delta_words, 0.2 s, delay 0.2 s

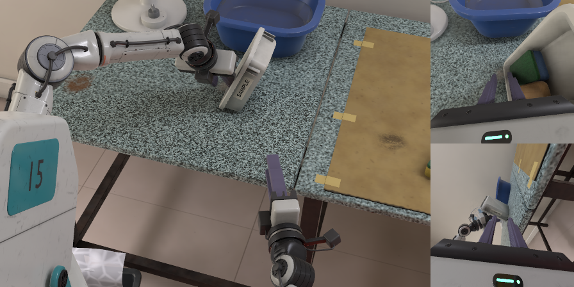R 118 953 893, -7 0 100, 0 100 0, 32. L 19 972 1194, 26 81 52, 95 -11 -30, 31. Camera 1004, 0 70 71, 100 0 0

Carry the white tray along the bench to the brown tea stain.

R right 0 L right 1 up 1 tipaway 0
